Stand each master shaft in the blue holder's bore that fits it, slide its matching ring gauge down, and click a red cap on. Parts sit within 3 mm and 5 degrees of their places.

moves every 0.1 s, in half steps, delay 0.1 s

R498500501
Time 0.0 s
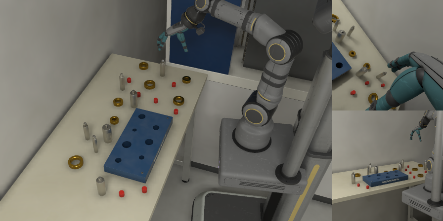C544 R509705544500600500401500512081t513490603i518589604m503589605e591665491

R498504501
R498516501e500518500
R498534501e500536500
R498552501e500550500
R498564501e500552500
R500560500e502552499
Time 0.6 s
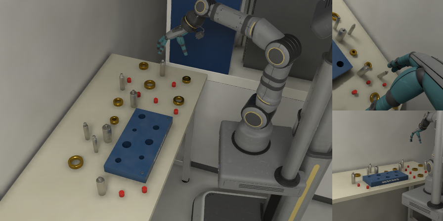C544 R508711544500600500401500512081t513490603i518589604m503589605e591670491

R500556500e500552500
R500552500e500552500
R498552501e500552500
R498548501e500552500
R499536503e498550501
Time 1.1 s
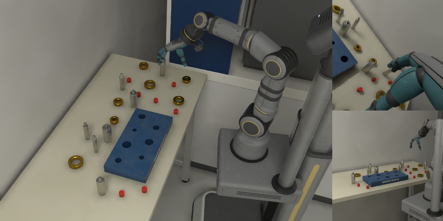C544 R509723544500600500401500512081t513490603i518589604m503589605e592681490

hold
hold
R498500501
hold
hold
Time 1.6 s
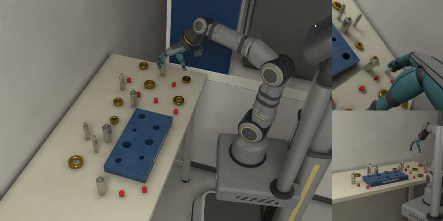C544 R509728544500600500401500512081t513490603i518589604m503589605e591688491

hold
B502500500
B510500500
B522500500
B528500500
B522500500
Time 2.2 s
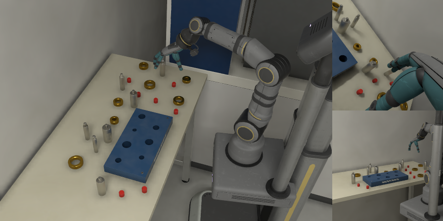C544 R503728545500600500401500512081t513490603i518589604m503589605e587688491

hold
hold
hold
hold
hold
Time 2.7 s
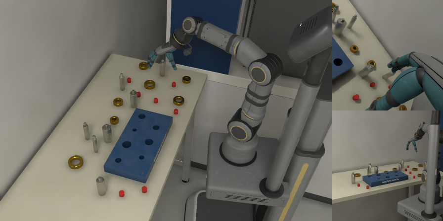C544 R499728545500600500401500512081t513490603i518589604m503589605e582688492

hold
hold
hold
Ri501500500m501500500
Ri502500500
Rm502500500
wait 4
R478514501t500502501i500495501m500498500
R455532502t500507501i500490501m500492500
R425554502500504500500t500512501i500486501m500488500
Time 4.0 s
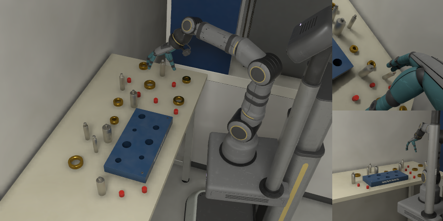C544 R497729545500600500401500512081t513490604i520586605m505589605e581688492

R407568501500506500500t500512501i500488500m500488500
R398576501500508500500i500489500m500488500
R400578500500508500500t500506499i500496500m500489500
R413572501501508502500t500503498i500496500m500495500
R433564501501508502500t500507499i500497500m500495500
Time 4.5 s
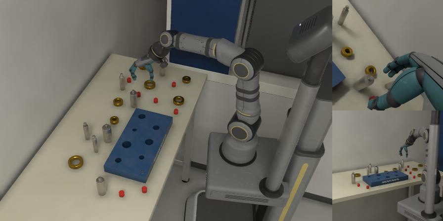C544 R477744546501600500401501516053t513505605i520570606m505570605e568688499

R454550500t500502500i500496500
R474538500t500512499i500491499m500491498
R487522499t500503500i500499500m500499500
Rt500508499i500497499m500497499
Rt500498500i500504500m500503501
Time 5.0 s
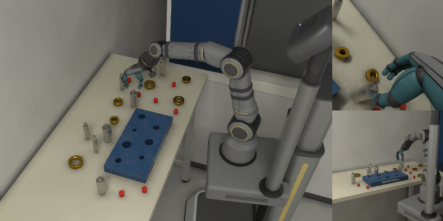C544 R469753545500600500402500519038t513513604i520564605m505564605e560690502

hold
hold
hold
Rm500501500
R499500503
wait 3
R498516501
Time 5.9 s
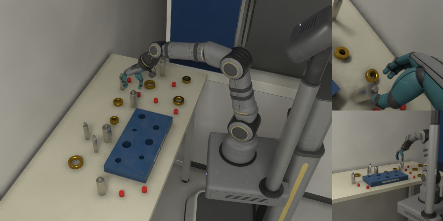C544 R469753546500600500402500519043t513512604i520567605m505567605e560690502

R499534503
R499558503
R501568502
R501566502
R501552502
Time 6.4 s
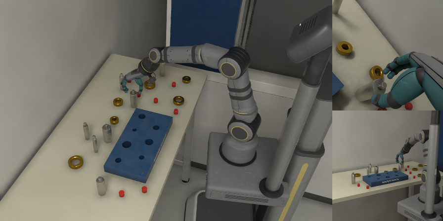C544 R469762546500600500402500519043t513512604i520567605m505567605e558691504

R501530502
R500514500
hold
hold
hold
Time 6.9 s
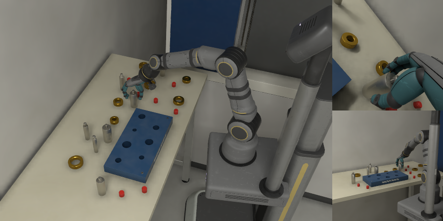C544 R469769546500600500402500519043t513512604i520567605m505567605e556691505

Rt500503500i500498500m500497500
Rt500505500i500495500m500495500
Rt500505500m500495500
Rt500505500i500495500m500495500
Rt500504500i500496500m500495500
Rt500504500i500496500m500495500
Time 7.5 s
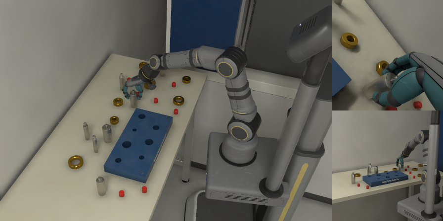C544 R469769546500600500402500519032t513517604i520562605m505561605e556691505

Rt500503500i500496500m500495500
Rt500499500i500496500m500499500
Ri500496500
Rt500501500i500501500m500498499
Rt500509498i500497499m500495498
Rt501515497i499494499m500492498
Rt501515497i499494499m500492498
Rt501514497i499494499
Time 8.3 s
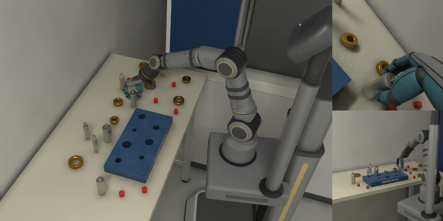C544 R469769546500600500402500519025t513520604i520557605m506557605e556691505

R500498500t501515497i499493498m499491497
R500490500t501515496
R500480500
R501460497t501516496i499492498
R503444488t501518495m500490496
R512430458500496500500t501519494i499491497m500489496
R521428428500490500500
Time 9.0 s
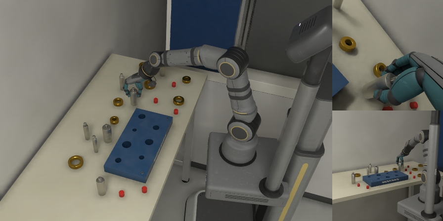C544 R470763545500600500402500519024t513520604i520556605m505557605e558691503

R529440402500486500500
R534458387500484500500
R535478380500484500500
R538490377500484500500
R538498377499484498500
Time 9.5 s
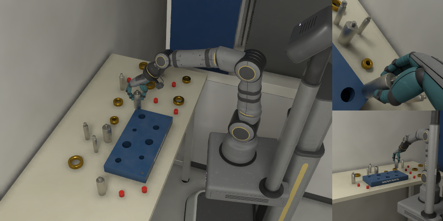C544 R476752525499600500401499510023t513520604i520556605m505557605e572687495

R538502377499484498500
R534506383499484498500
R531508392500484500500
R528510409500486500500
R523512427500490500500
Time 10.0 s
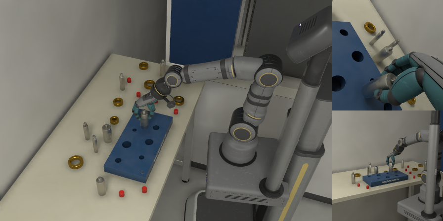C544 R484754498500600501400500498023t513520604i520556605m505557605e585688489

R514514448499494498500
R510514467497496499500
R504510483
hold
hold
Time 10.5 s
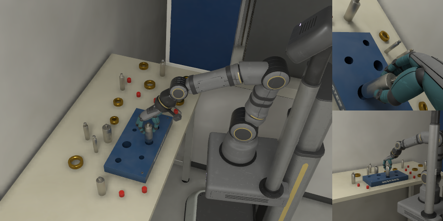C544 R487757487500600500400500493023t513520604i520556605m505557605e589689488

hold
hold
R501498502503500501500
R503502501507500501500
R503506501509500500500
R503510501
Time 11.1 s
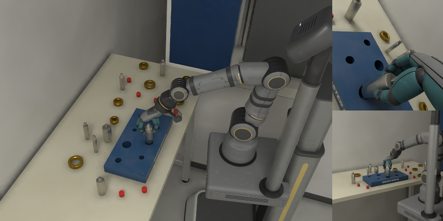C544 R487758487499600502400499493023t513520604i520556605m505557605e589689488

R501510502
R499510503
R498510501
R498510501
R500510500
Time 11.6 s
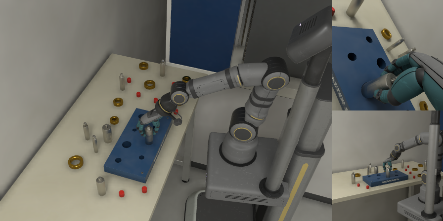C544 R488761487500600504400500493023t513520604i520556605m505557605e588689488

R499510503
R499510503
R499510503
R500510500
R500510500
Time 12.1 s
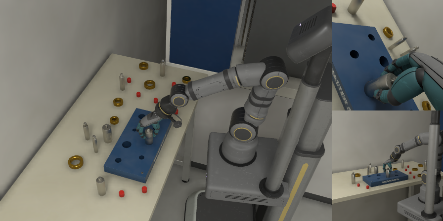C544 R488763487500600504400500493023t513520604i520556605m505557605e587688488

R500510500
R499510503
R499510503
R499510503
R500506500
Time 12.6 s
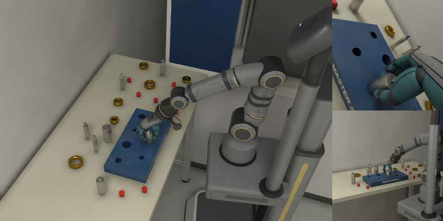C544 R488766487500600504400500493023t513520604i520556605m505557605e586688488

R500504500
R499496503
hold
hold
hold
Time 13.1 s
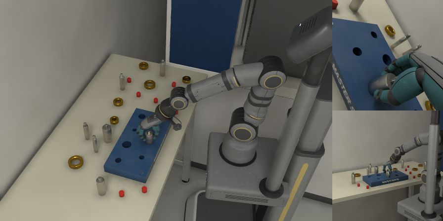C544 R488766487500600504400500493023t513520604i520556605m505557605e585688488

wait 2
R500500500t500513497i499494499m500493497
R500498500t500503500i500499500m500498500
R500492500t500499500i500501500m500501500
R498482501t500499500i500501500m500501500
R498460501t500499500i500502500m500502500
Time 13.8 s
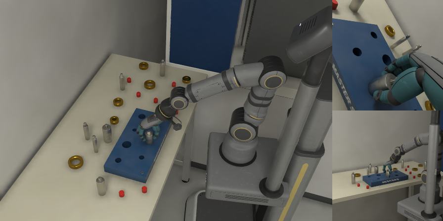C544 R488766487499600504400500493027t513518605i520557605m505558606e586688488

R499440503t500498500i500503500m500502500
R501426502t500494500i500507500m500507500
R501426502t500490499i500509500m500510499
R498448501496500500500t500493500m500508499
R495472502493500499500i500505500
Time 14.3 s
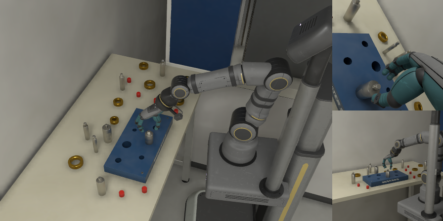C544 R488752487499600504400500493042t513511604i520565605m505566605e590689487

R479492507493500499500
R457498512t500501500
R427500519
R403498523
R388500527
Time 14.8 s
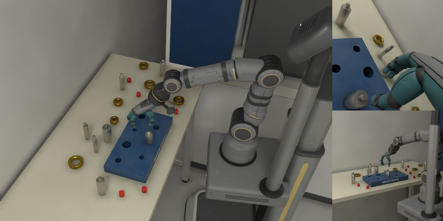C544 R479750489500600501400500493046t512510604i520569605m505569605e584688489

R384500529
R389502527
R399504524
R413508521499502503500
R429510518
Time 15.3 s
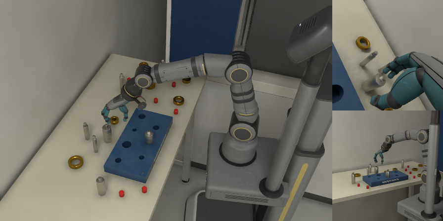C544 R456751494501600501400501493046t512510604i520569605m505569605e560689496

R450514511
R471516508
R486512504
hold
hold
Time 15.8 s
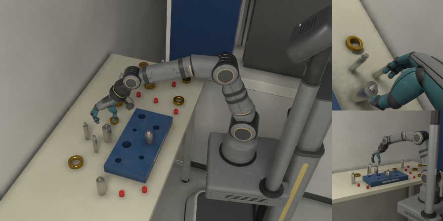C544 R447754496500600500400500494046t512510604i520569605m505569605e550693498

hold
R499516503
R499534503
R500558500
R500568500
R500564500
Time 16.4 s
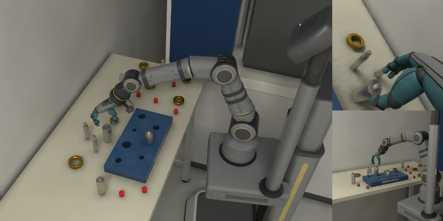C544 R447758496500600500400500494046t512510604i520569605m505569605e549693498

R501550502
R501530502
hold
hold
R500500500
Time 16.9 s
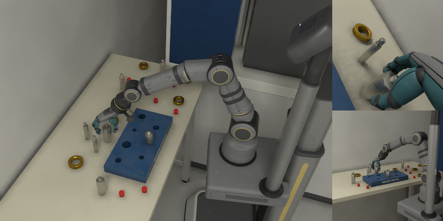C544 R447769496500600500400500494046t512510604i520569605m505569605e547695499

hold
Rt500503500i500497500m501498500
Rt500505500i500495500m501495500
Rt500505500i500495500
Rt500505500i500495500m500495500
Rt500504500i500495500m500495500
Rt500504500i500495500m500495500
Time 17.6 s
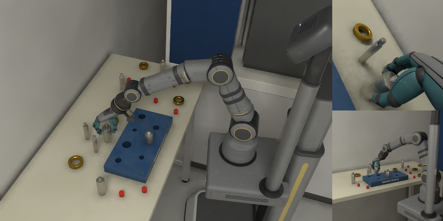C544 R447769496500600500400500494036t513515604i520563605m506564605e547695499

Rt500504500i500495500m500495500
Rt500499500i500495500m500496500
Rt500504500i500498500m500499500
Rt501513497i499495498m499496498
Rt502522494i499492497m499492497
Rt502523493i499490497m499491496
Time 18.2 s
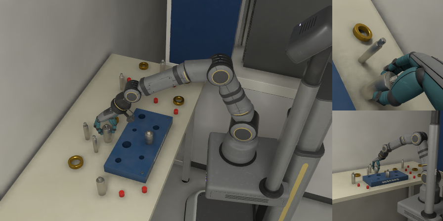C544 R447769496500600500400500494028t513518605i520558605m505559605e547695499

Ri499489498m500490497
Rm500489497
Ri498489497
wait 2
R499490503
R501480502
R502462499
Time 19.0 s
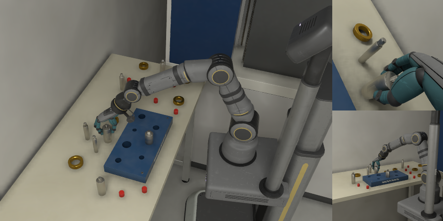C544 R447769496500600500400500494027t513519604i520558605m505558605e547695499

R510448493
R529434481500498500500
R553432466
R570446454499496498500
R576466449
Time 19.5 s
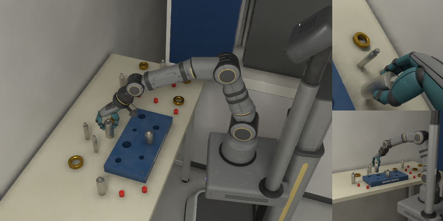C544 R451758493500600500400500493027t513519604i520558605m505559605e553692497

R568486455
R558498464500498500500
R540508476
R524514485
R510510493
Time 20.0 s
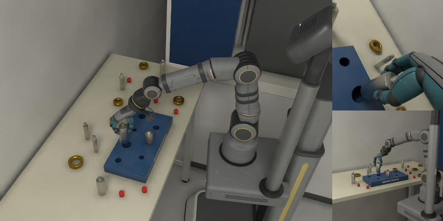C544 R465755484500600500400500491027t513519604i520558605m505559605e567688493

hold
hold
R501496502500498500500
hold
hold
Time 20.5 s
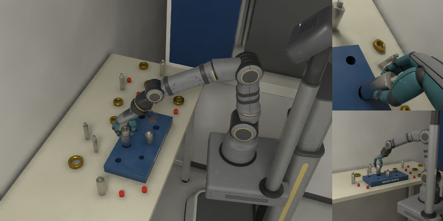C544 R467757483500600500400500491027t513519604i520558605m505559605e567688493

hold
hold
R500500500504500500500
R500504500508500503500
R502508499
R500508500503500503500
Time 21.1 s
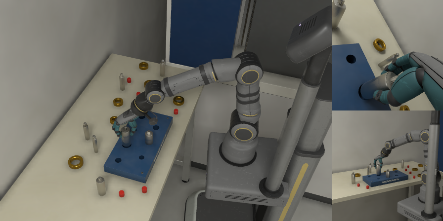C544 R467758483499600503400499490027t513519604i520558605m505559605e567688493

R500508500
R500508500
R501510502
R501510502
R501510502t500521494m500489495
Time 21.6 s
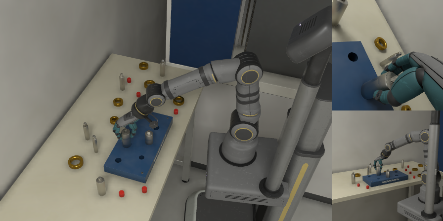C544 R467761483498600504400499490027t513519604i520558605m505559605e567688493

R500510500
R500510500
R500510500
R501508502
R501508502
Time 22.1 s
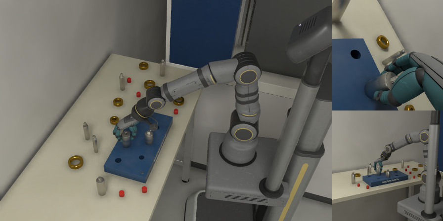C544 R467764483498600504400499490027t512519604i520558605m505559605e566688493

R501508502
R501510502
R500510500
R500508500
R498504501
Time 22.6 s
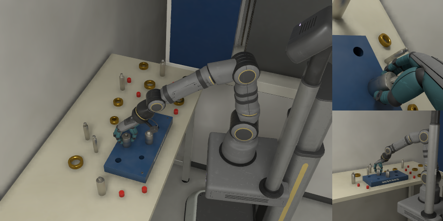C544 R467767483498600504400499490027t512519604i520558605m505559605e565688493

Rt503522494
R500496500
hold
hold
hold
hold
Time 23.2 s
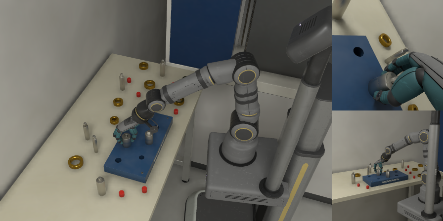C544 R467767483498600504400499490027t512519604i520557605m505558605e565688493

hold
R499500503t502516496i499493498m500492497
R499498503t500505499i500498499m500498499
R499492503t500499500i500501500m500501500
R500480500t500499500i500501500m500501500
R500458500t500498500i500502500m500502500
R501438502t500498500i500502500m500502500
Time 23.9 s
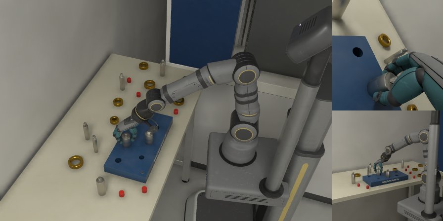C544 R467765483498600504400499490030t512516605i521559605m505560605e565688493

R501424502t500494500i500506500m500506500
R499426503i500507500m500506500
R498448501497500497500t501496500
R495474502494500496500i499503500
R478492501492500497500
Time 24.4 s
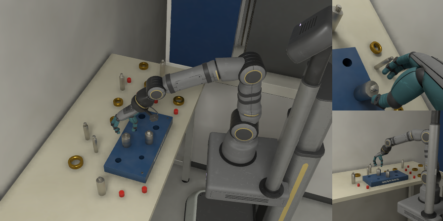C544 R467751483498600503400499490043t512511605i521566605m506567605e570688492

R459498501
R428498499497504499500
R407498497500508500500
R397500495500510500500
R402502495501512502500
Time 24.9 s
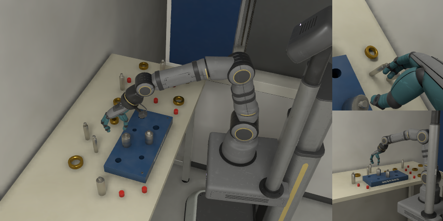C544 R456750483501600500400501492044t513511605i520567605m506567605e559690494

R415506496501510502500
R433512497501508502500
R454516499501506502500
R472518501
R487512501
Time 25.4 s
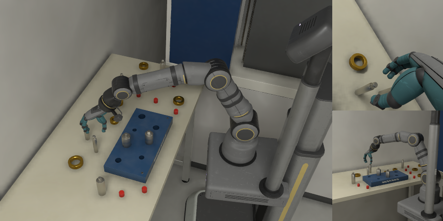C544 R439752481501600501400501499044t513511605i520567605m506567605e542697494

hold
R500500500498500501500
hold
hold
R499516503t500504500i500498500m500497500
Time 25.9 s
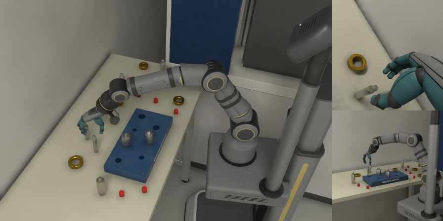C544 R437754481500600500400500500044t513511605i520567605m506567605e541698494

R499534503t500506500i500495500m500495500
R499556503
R500568500t500505500i500495500m500495500
R500564500t500500499i500501500m499500500
R500552500t500506499i500498500m500497499
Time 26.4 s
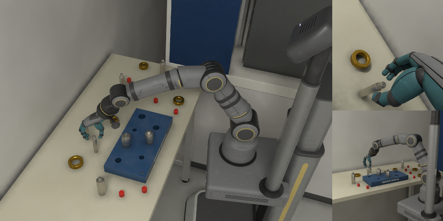C544 R437762481500600500400500500033t513516605i520562605m506562605e539698494

R501530502t500501500m500498500
Rt500504500m500498500
Rt501511498i500494499m500494499
Rt500501500i501500500m500499500
Rt500506499i500496500m500496499
